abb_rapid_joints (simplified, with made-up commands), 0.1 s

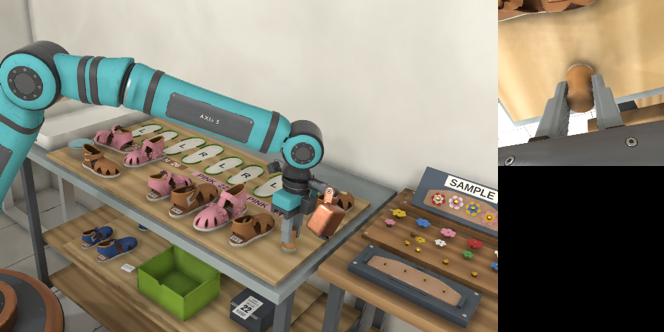R joints 50 25 80 0 75 37, 604 -640 53, 0 0 -100, 100 6 0, 24. Base. Camera -130 -1181 675, 65 61 -45, 71 -71 7
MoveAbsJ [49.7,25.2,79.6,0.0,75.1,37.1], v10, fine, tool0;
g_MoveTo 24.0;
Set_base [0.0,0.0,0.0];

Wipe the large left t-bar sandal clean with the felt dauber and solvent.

MoveAbsJ [49.6,25.1,79.1,0.0,75.7,37.1], v20, fine, tool0;
g_MoveTo 0.0;
